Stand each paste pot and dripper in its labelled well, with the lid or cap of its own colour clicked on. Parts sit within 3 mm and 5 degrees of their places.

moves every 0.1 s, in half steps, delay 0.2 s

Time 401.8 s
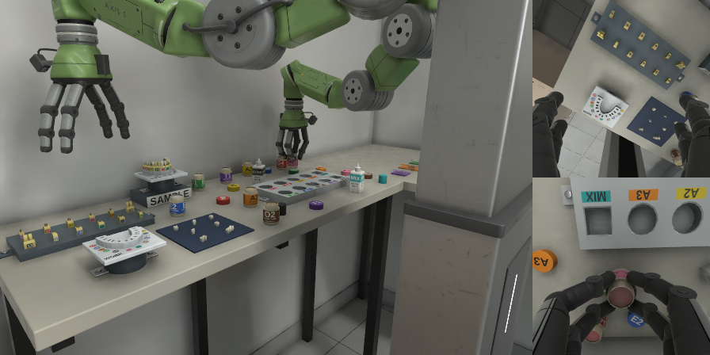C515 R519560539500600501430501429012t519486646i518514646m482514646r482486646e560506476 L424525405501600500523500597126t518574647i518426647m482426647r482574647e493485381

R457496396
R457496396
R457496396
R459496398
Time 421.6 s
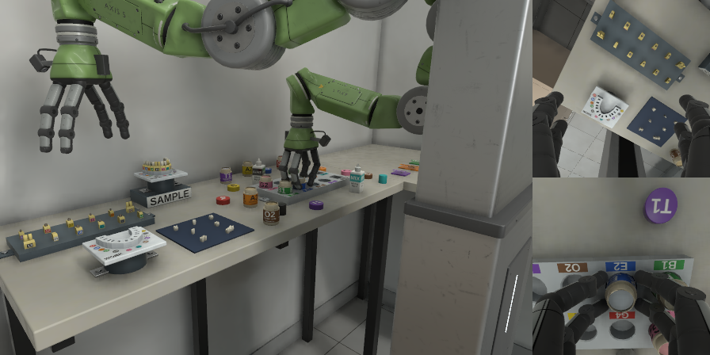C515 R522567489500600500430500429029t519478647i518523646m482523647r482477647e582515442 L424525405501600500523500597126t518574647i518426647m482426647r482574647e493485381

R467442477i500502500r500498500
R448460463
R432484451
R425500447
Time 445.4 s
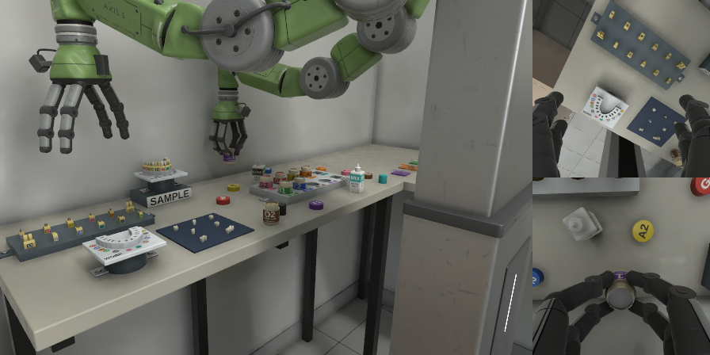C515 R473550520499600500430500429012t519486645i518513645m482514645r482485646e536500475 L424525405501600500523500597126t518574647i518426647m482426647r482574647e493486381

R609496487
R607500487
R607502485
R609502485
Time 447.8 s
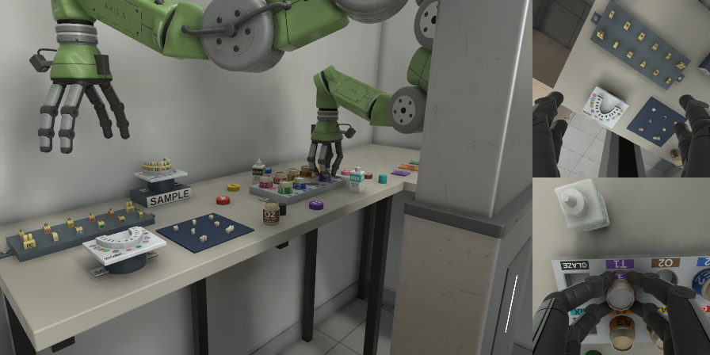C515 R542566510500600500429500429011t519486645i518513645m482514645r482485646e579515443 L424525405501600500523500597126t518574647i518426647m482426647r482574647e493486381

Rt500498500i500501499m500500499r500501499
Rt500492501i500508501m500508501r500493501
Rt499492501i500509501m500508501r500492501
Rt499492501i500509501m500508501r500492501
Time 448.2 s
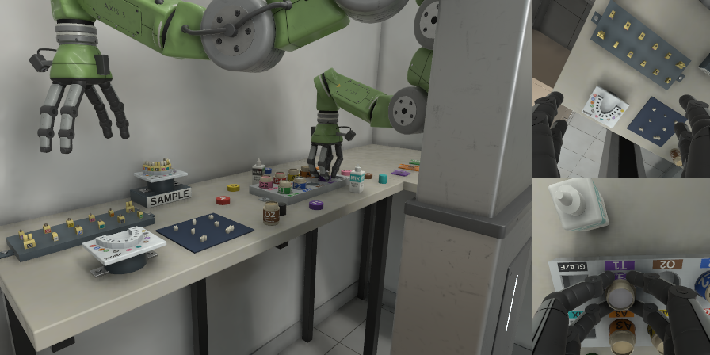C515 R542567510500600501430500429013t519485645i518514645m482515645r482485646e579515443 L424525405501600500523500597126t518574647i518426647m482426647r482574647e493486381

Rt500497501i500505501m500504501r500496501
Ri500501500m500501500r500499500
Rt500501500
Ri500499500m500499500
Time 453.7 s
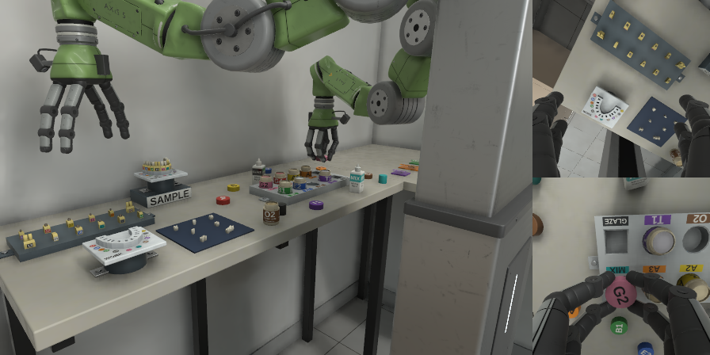C515 R540558527500600501430501429012t519486645i518513645m482514645r482486645e572513459 L424525405501600500523500597126t518574647i518426647m482426647r482574647e493486381

R421500430
R423500430
R423500432
R423498432
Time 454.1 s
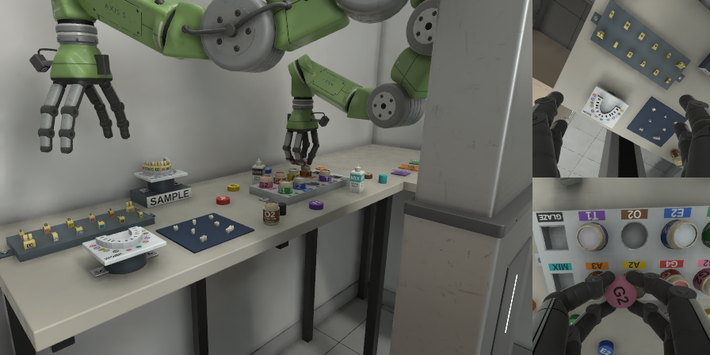C515 R523558512500600501430501429011t519486645i518513645m482514645r482486645e571514455 L424525405501600500523500597126t518574647i518426647m482426647r482574647e493486381

R423498432
R428498437
R443498450
R464500466
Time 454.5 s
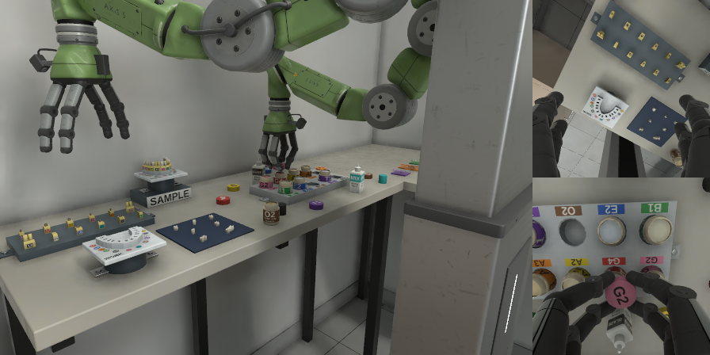C515 R506558498500600501430501429011t519486645i518513645m482514645r482486645e567514454 L424525405501600500523500597126t518574647i518426647m482426647r482574647e493486381

R482500483
hold
hold
R502498501
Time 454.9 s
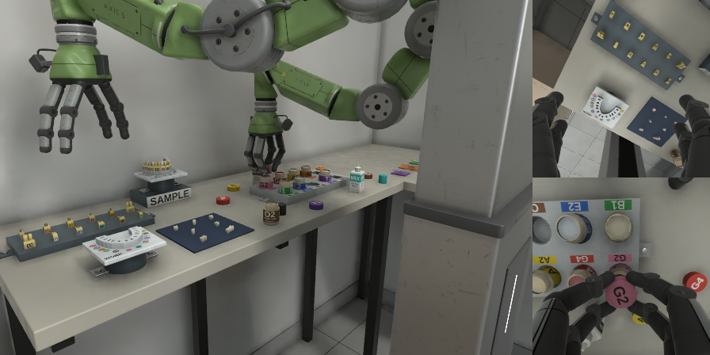C515 R499558492500600500430500429011t519486645i518513645m482514645r482487645e564514454 L424525405501600500523500597126t518574647i518426647m482426647r482574647e493486381

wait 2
R502498501
R504498501
hold
Ri501491496m501492497
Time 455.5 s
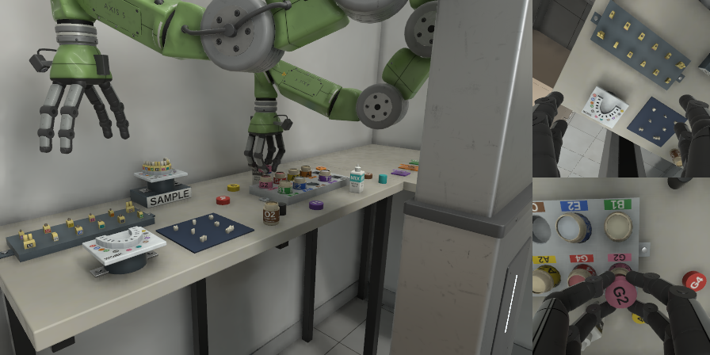C515 R499558492500600500430500429011t519486645i518513645m482514645r482487645e564514454 L424525405501600500523500597126t518574647i518426647m482426647r482574647e493486381

hold
hold
R503500497
R505502495
R505506497
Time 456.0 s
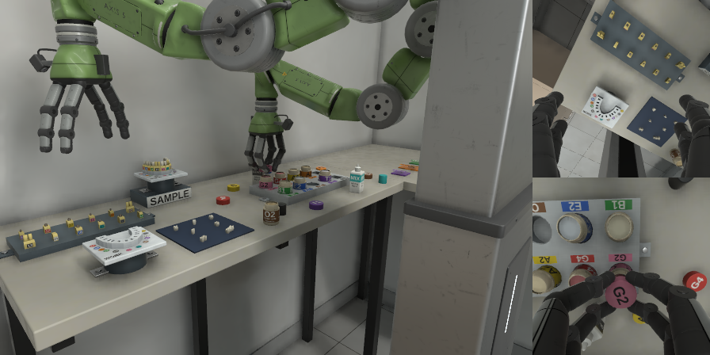C515 R499558492500600500430500429011t519486645i518513645m482514645r482486645e564514454 L424525405501600500523500597126t518574647i518426647m482426647r482574647e493486381

R504512499
R502518499
R502522499
R502516499
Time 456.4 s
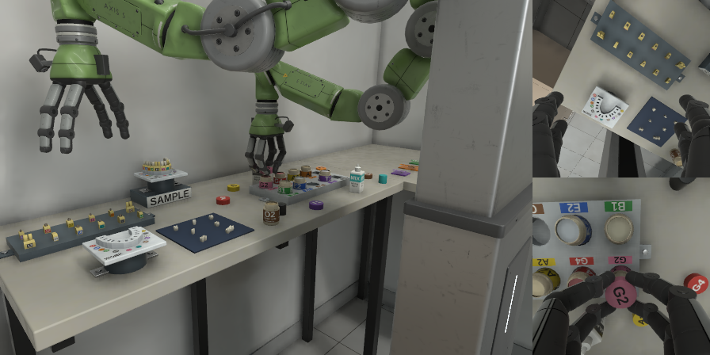C515 R499559491500600500429500429011t519486645i518513645m482514645r482486645e564514454 L424525405501600500523500597126t518574647i518426647m482426647r482574647e493486381

R502506499t499505498i501493498m501494499r501507498
R502506499t500502499i500497499m500498499r500502499
Rt500499500i500499500m500501500r500499500
Rt500498500i500500499m500501500r500499500
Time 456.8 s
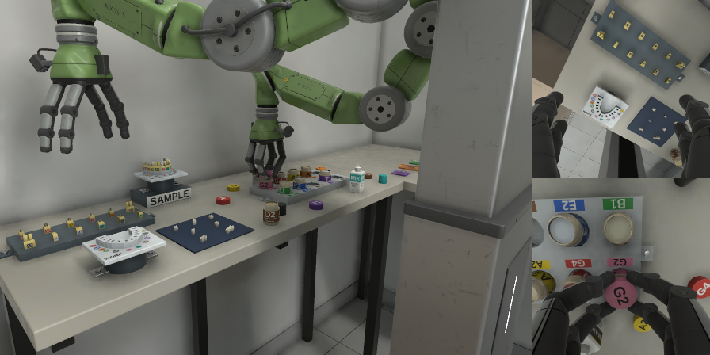C515 R499562491499600500430500429012t519486645i518514645m482514645r482486645e565515453 L424525405501600500523500597126t518574647i518426647m482426647r482574647e493486381

Rt500498500i500501499m500502500r500498500
Rt500497500i500502499m500503500r500498500
R504504499t499494501i500505500m500506501r500494501
Rt499494501i500507501m500507501r500493501
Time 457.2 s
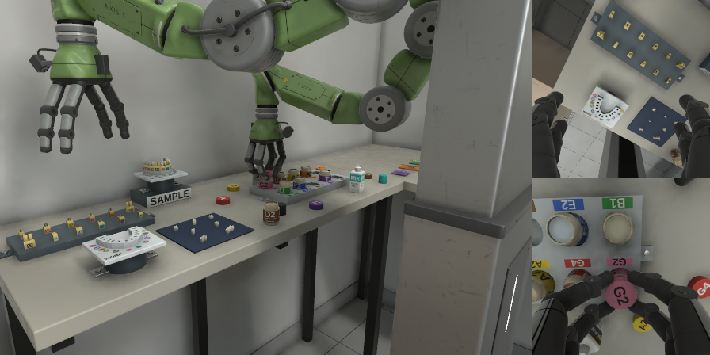C515 R499562491499600500430500429015t519484645i518515645m482516645r482485645e565515454 L424525405501600500523500597126t518574647i518426647m482426647r482574647e493486381

Ri500508502r500492502
Ri500504501m500502501r500497501
hold
hold
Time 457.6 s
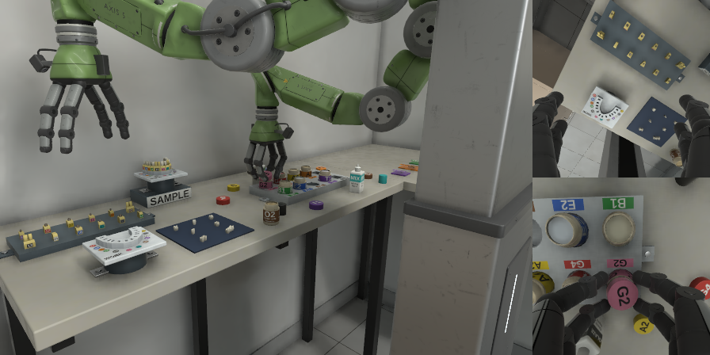C515 R499563491500600500430500429028t518478646i518522646m482522646r482478646e565515453 L424525405501600500523500597126t518574647i518426647m482426647r482574647e493486381

R501498498514500495500t500497500i500502500m500503500r500498500
R499496496527500491500m500503500
R498494493532500490500
R498494493529500491500
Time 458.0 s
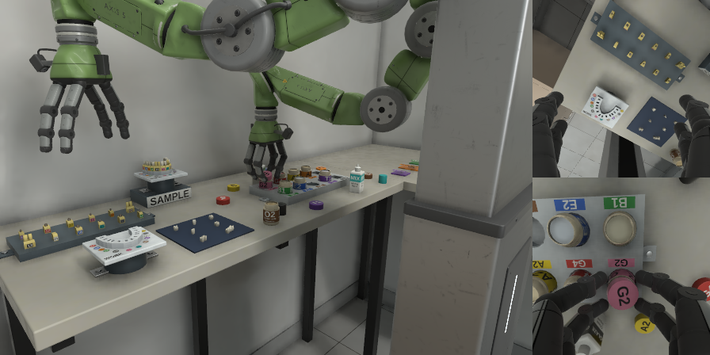C515 R499563491502600507430506429032t518476646i518524646m482524646r482476647e565515453 L424525405501600500523500597126t518574647i518426647m482426647r482574647e493486381

R499494496520500495500
R501498498511500497500
hold
R502500499502500501500
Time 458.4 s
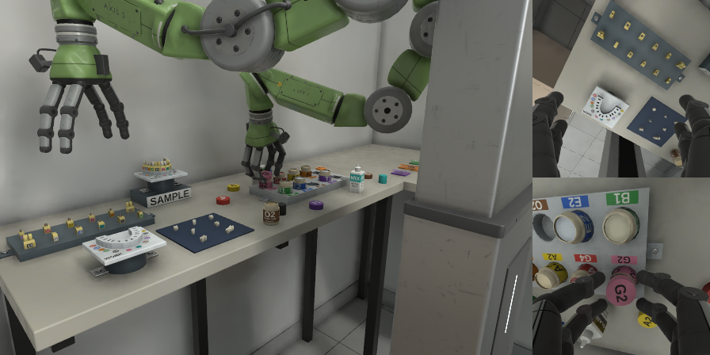C515 R499562491508597525430523432035t518475646i518525646m482526646r482475647e565515450 L424525405501600500523500597126t518574647i518426647m482426647r482574647e493486381

hold
Rt500505500i500495500m500495500r500506500
Rt500510500i500489500m500489500r500511500
Rt500511500i500489500m500488500r500511500
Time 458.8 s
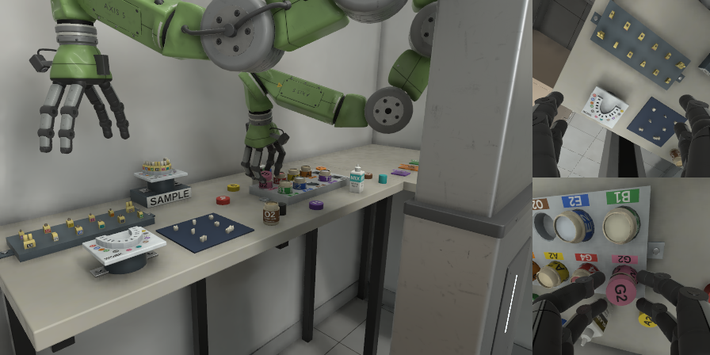C515 R499562491508596526431524432034t518475646i518525646m482525646r482475647e566515450 L424525405501600500523500597126t518574647i518426647m482426647r482574647e493486381

R502498501t500502500i500496499m500496499r500504499
Rt500505498i500492497m500492497r500509497
Rt500507497i500490496m500489496r500511496
Rm500490496
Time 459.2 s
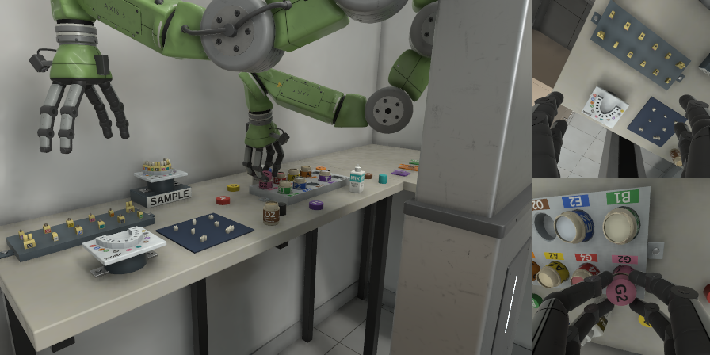C515 R499562491508596526431524432018t518483647i518517646m482517646r482483647e566515450 L424525405501600500523500597126t518574647i518426647m482426647r482574647e493486381

Rm500492497
Rm500492497r500509496
hold
Ri500491497m500491497r500510496
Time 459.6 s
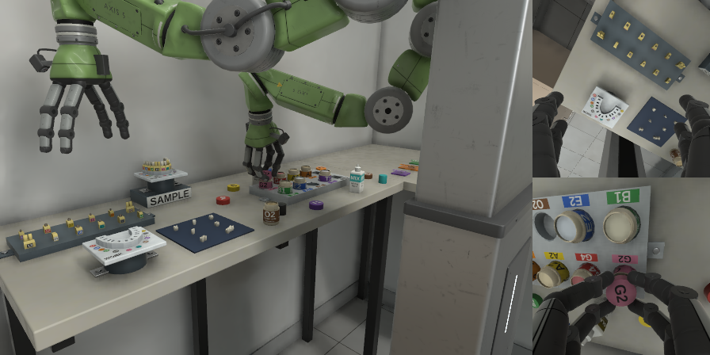C515 R499562491508596526431524432014t519485646i518515646m482515646r482485646e566515450 L424525405501600500523500597126t518574647i518426647m482426647r482574647e493486381

hold
hold
R502492501498500501500t500506497i500490496
R504486501493500502500r500510496
R505484503482500506500
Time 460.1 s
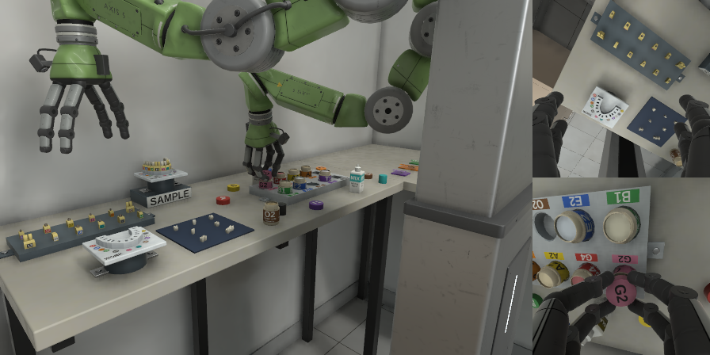C515 R499562491508596526431524432014t519485646i518515646m482515646r482485646e566515450 L424525405501600500523500597126t518574647i518426647m482426647r482574647e493486381

R505486505473500507500
R504488507469500508500
R504492507471500509500
R503496503482500506500
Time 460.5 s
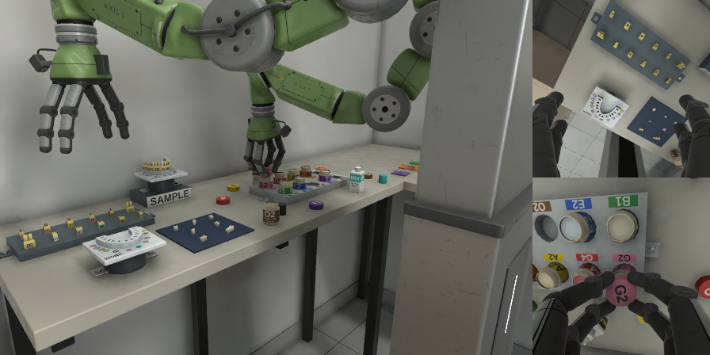C515 R499559491505599514430513430013t519486645i518515645m482515646r482485646e565515452 L424525405501600500523500597126t518574647i518426647m482426647r482574647e493486381

R502498501493500502500
hold
hold
R501504498
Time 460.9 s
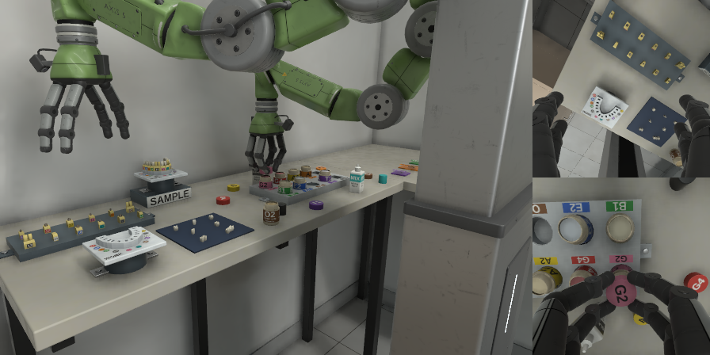C515 R499558492500600500430500429013t519486645i518515645m482515646r482485646e564514454 L424525405501600500523500597126t518574647i518426647m482426647r482574647e493486381

R500512500
R500520500m500490496
R502522501
R502516499
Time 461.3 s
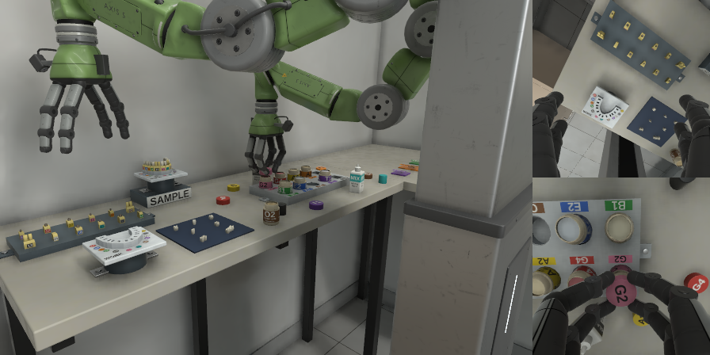C515 R499559492500600500430500429013t519486645i518515645m482515646r482485646e564514454 L424525405501600500523500597126t518574647i518426647m482426647r482574647e493486381

R502506499t500504498i500493497m500493497r500508497
R502502499t500501499i500497499m500498499r500503499
Rt500499500i500501500m500501500r500499500
Rt500499500i500501500m500501500r500499500
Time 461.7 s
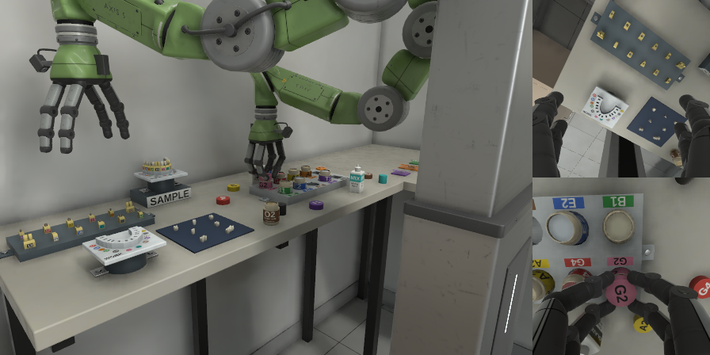C515 R499563492500600500430500429013t519485645i518515645m482515645r482485646e564515454 L424525405501600500523500597126t518574647i518426647m482426647r482574647e493486381

Rt500499500i500502500m500502500r500498500
Rt500498500i500502500m500502500r500498500
Rt500497500i500504500m500504500r500497500
Rt500496500r500497500
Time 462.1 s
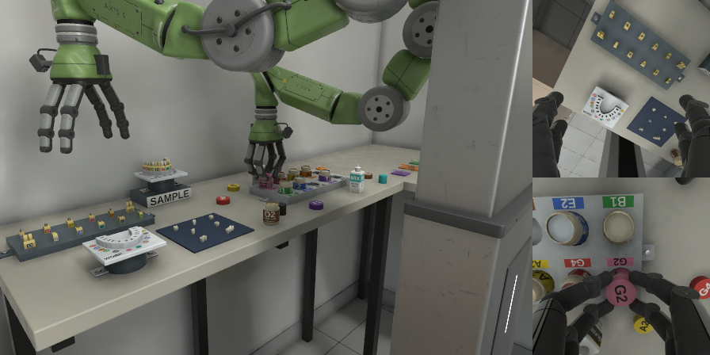C515 R499563492500600500430500429017t519483645i518516646m482517646r482483646e564515454 L424525405501600500523500597126t518574647i518426647m482426647r482574647e493486381

Rt500498500i500503500r500497500
Rt500498501i500502501m500502501
Rt500498501i500502501m500502501r500498501
Ri500502501r500498501
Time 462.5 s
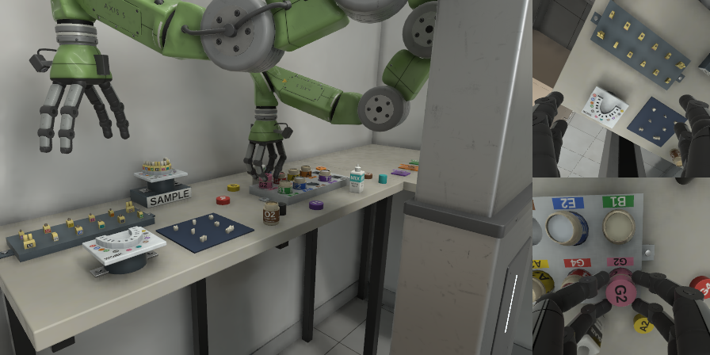C515 R499563492500600500430500429025t519480645i518520646m482521646r482480646e564515454 L424525405501600500523500597126t518574647i518426647m482426647r482574647e493486381

Rm500501500
Rr500499500
Rt499499501
R502496501
R502478501
R502462501t500503500i500497500m500498500r500503500
R495472505t500506500i500495500m500495500r500505500
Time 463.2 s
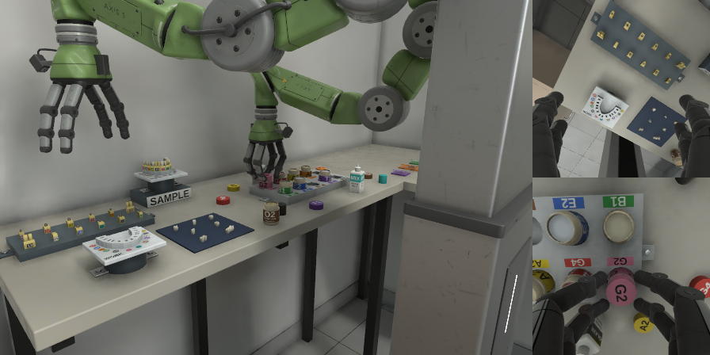C515 R499562492500600500430500429029t518477647i518522647m482522646r482477647e564515454 L424525405501600500523500597126t518574647i518426647m482426647r482574647e493486381

R489492510t500506500i500495500r500505500
R488502513t500506500i500495500m500495500r500505500
R490504514i500496500m500495500r500505500
R494504509t500503499i500496499m500497499r500504499
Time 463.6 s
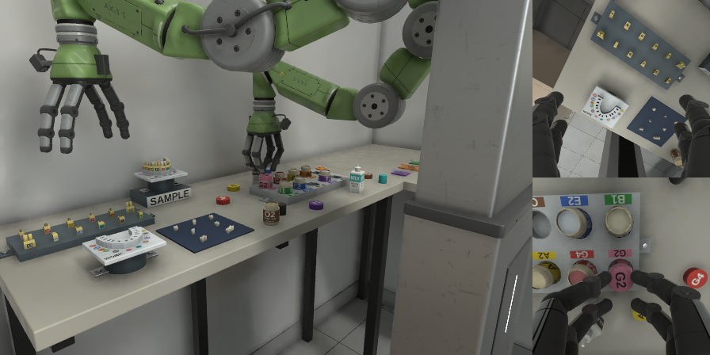C515 R497558493500600500430500429019t518483647i518518647m482518646r482482647e562514455 L424525405501600500523500597126t518574647i518426647m482426647r482574647e493486381

R497506503t500507497i500491497m500492497r500509497
R500514500t501500500i500499500m500499500r500501500
R502522499t500498501
R502522499
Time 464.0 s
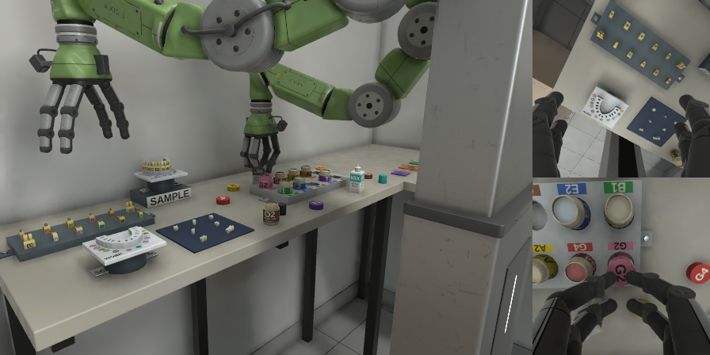C515 R495559495500600500429500429006t518489645i518511645m482512645r482489645e560513457 L424525405501600500523500597126t518574647i518426647m482426647r482574647e493486381

R505528497i500504502m500501501
R504530499t500496502i500506503
R504528499i500504502m500499500r500501500
Rt500500501i500498500m500494498r500506498
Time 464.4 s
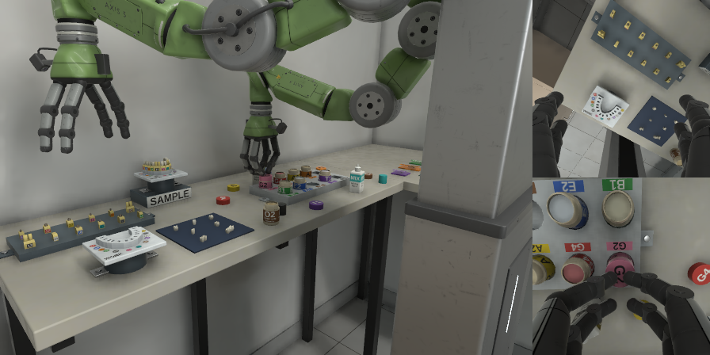C515 R495560495500600500429500429006t519489645i518510644m482514646r482486646e560514457 L424525405500600500523500597126t518574647i518426647m482426647r482574647e493486381

Rt500504499i500493498m500489495r500511495
R506524500r500510496
R505506497t500502501i500497500m500497499r500503499
R501488496t500495503i500507503m500506502r500494502
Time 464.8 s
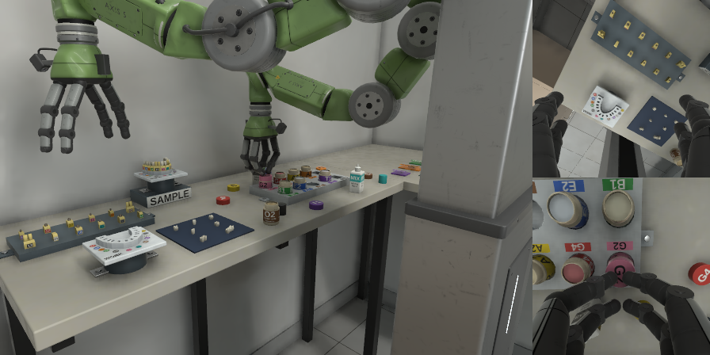C515 R495561495501600500429501429002t519490643i518507643m482507644r482493644e559514457 L424525405500600500523500597126t518574647i518426647m482426647r482574647e493486381

R487484501t500486503i500518503m500516503r500483503
R474488505t500485502i500518503m500517503r500482503
R454494511
R437498519r500494500
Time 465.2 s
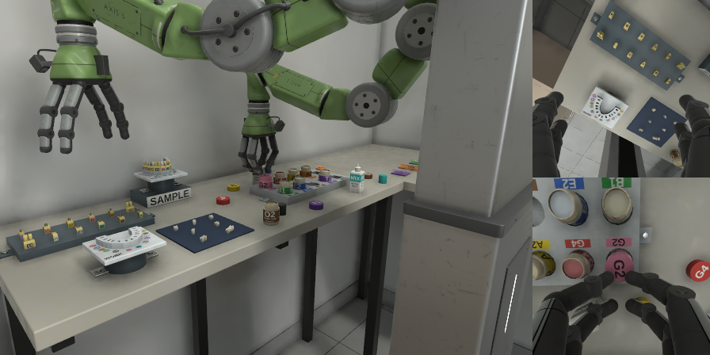C515 R493559496501600500430500429018t519482646i518516646m482516646r482484646e559513457 L423525405501600500523500597126t518574647i518426647m482426647r482574647e493486381

R430506521
R437516521
R460524512
R484526504501500502500
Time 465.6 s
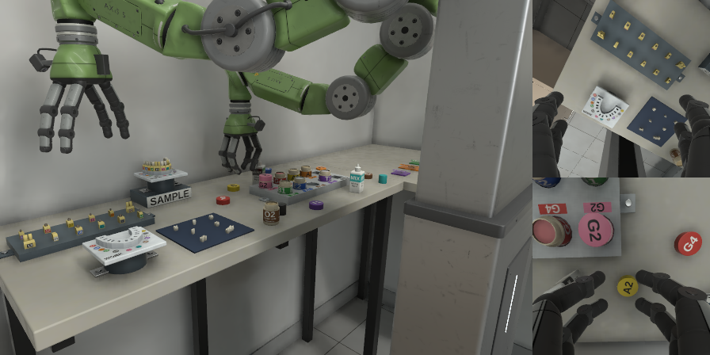C515 R480560500501600500430500429034t519475647i518525647m482525647r482475646e548510463 L424525405501600500523500597126t518574647i518426647m482426647r482574647e493486381

R498518499
hold
hold
hold
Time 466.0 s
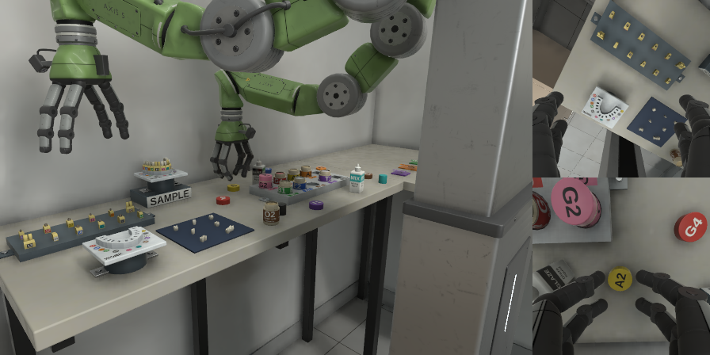C515 R476565501500600500430500429034t519475647i518525647m482525647r482475646e543509464 L424525405501600500523500597126t518574647i518426647m482426647r482574647e493486381

hold
hold
R504512501
R504526501
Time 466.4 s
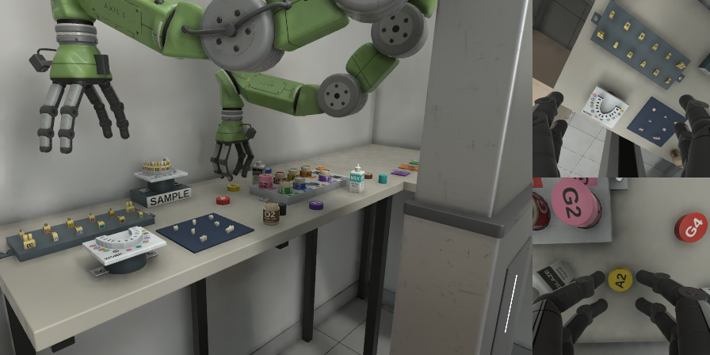C515 R476565501500600500429500429034t519475647i518525647m482525647r482475646e544509464 L424525405501600500523500597126t518574647i518426647m482426647r482574647e493486381

R504534501
R502534501t500503500i500496500m500496500r500502500
R502524501t500509500i500491500m500491500r500508500
R502510501t500512500i500489500m500489500r500511500
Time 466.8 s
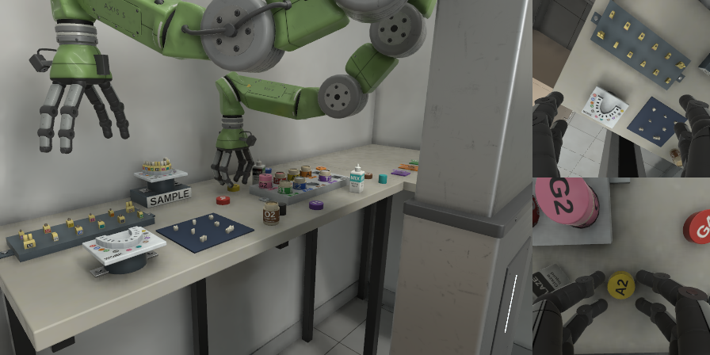C515 R476571501500600500430500429034t519475647i518525647m482525647r482475646e544509464 L424525405501600500523500597126t518574647i518426647m482426647r482574647e493486381

R502502501t500503499i500494498m500494498r500505499
Rt500501500i500498499m500497499r500501500
Rt500503499i500497499m500496499r500502499
Rt500508498i500493498m500492498r500508498
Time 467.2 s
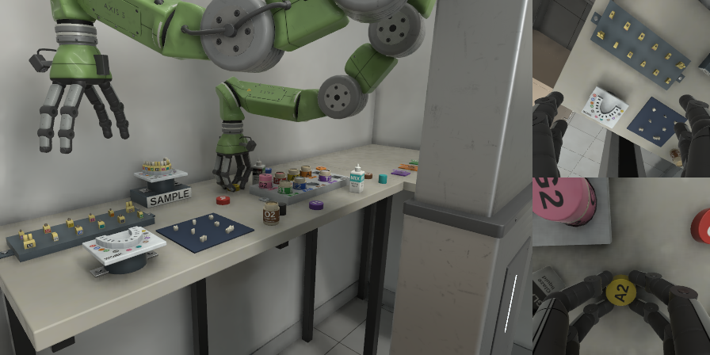C515 R476573501500600500429500429018t519483647i518516646m482516647r482483646e544510464 L424525405501600500523500597126t518574647i518426647m482426647r482574647e493486381

Rt500510497i500488496m500488496r500513496
Ri500488496m500488496
R502496499m500488495
R502480499t499508497i500488496m500488495r500511496
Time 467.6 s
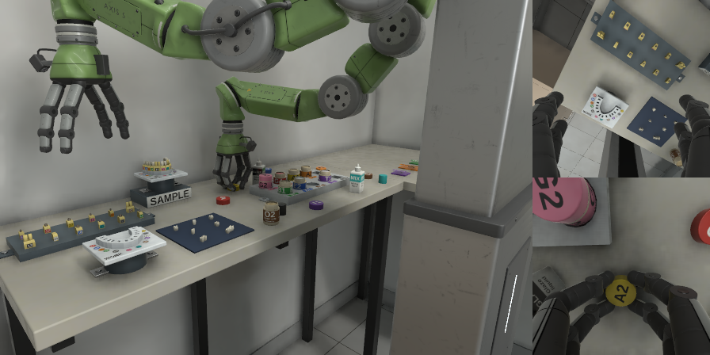C515 R476573501500600500430500429013t519486646i518514646m482515646r482485646e544510464 L424525405501600500523500597126t518574647i518426647m482426647r482574647e493486381

R506458500m500487495
R519434505
R537418510i500488495r500512496
R560424514
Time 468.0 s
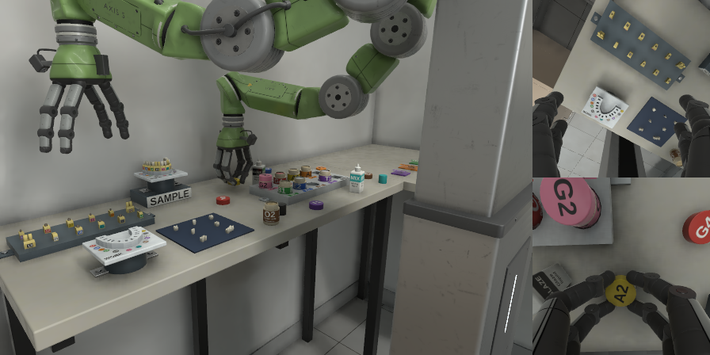C515 R477567501500600500430500429012t519486646i518514646m482514646r482485646e544509464 L424525405501600500523500597126t518574647i518426647m482426647r482574647e493486381

R582438520
R595454525
R601464527
R603472525
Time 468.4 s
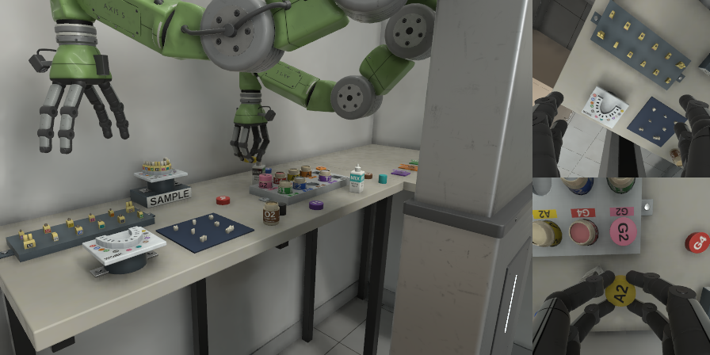C515 R490552505499600500430500429012t519486646i518513646m482514646r482484646e551510463 L424525405501600500523500597126t518574647i518426647m482426647r482574647e493486381

R601482525
R589514523
R573544519
R544554512
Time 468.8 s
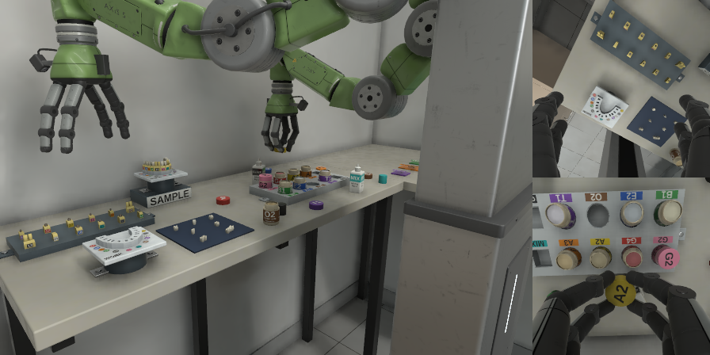C515 R512547510499600500429499429012t519486646i518513646m482514646r482484646e563510460 L424525405501600500523500597126t518574647i518426647m482426647r482574647e493486381

R518546503
R504526499
R502508499
R502500499
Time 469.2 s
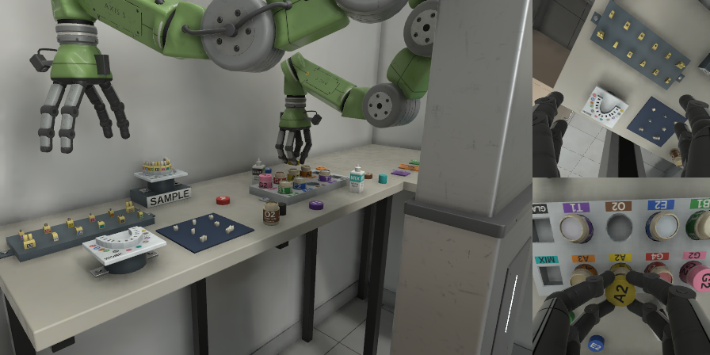C515 R519558512500600500430500429012t519486646i518513646m482514646r482484646e569514456 L424525405501600500523500597126t518574647i518426647m482426647r482574647e493486381

hold
hold
hold
R502506499
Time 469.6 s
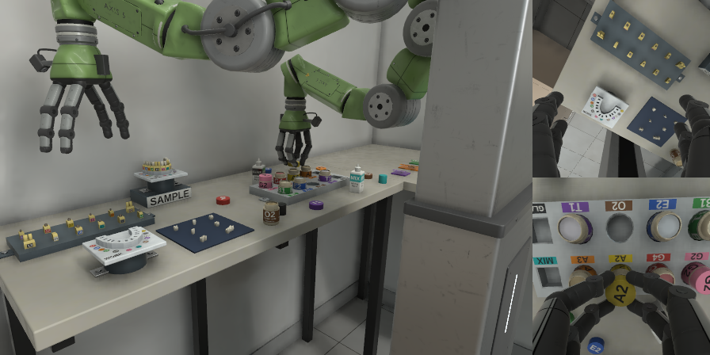C515 R519558512500600500430500429012t519486646i518513646m482514646r482484646e569514456 L424525405501600500523500597126t518574647i518426647m482426647r482574647e493486381

R502512499
R502518499
R501522498
R501516498
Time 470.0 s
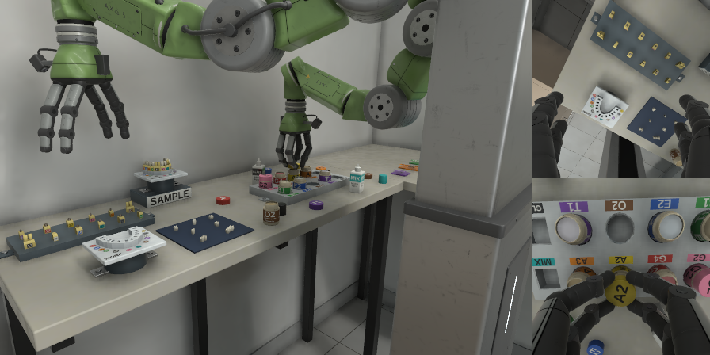C515 R520560512500600500430500429012t519486646i518513646m482514646r482484646e569514456 L424525405501600500523500597126t518574647i518426647m482426647r482574647e493486381

R502506499
Rt499504498i500493497m500493497r500508497
R502500499t499497499i500503499m500502499r500499499
Rt500492500i500509501m500508500r500493500
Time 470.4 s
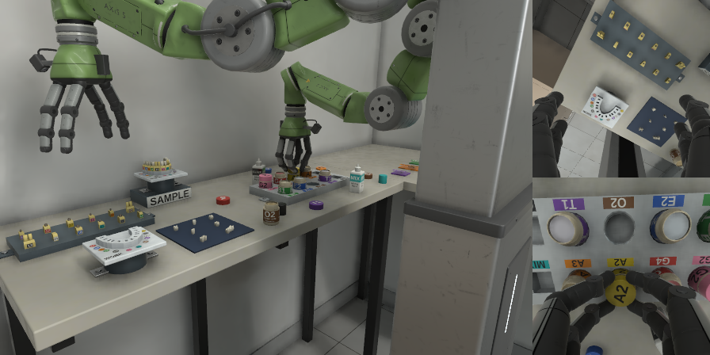C515 R520563512500600500430500429012t519486646i518513646m482514646r482484646e569515455 L424525405501600500523500597126t518574647i518426647m482426647r482574647e493486381

Rt500492500i500509501m500509500r500493500
Rt500493501i500509501m500508501r500493501
Rt500498501i500504501m500504501r500497501
Ri500501500m500501500
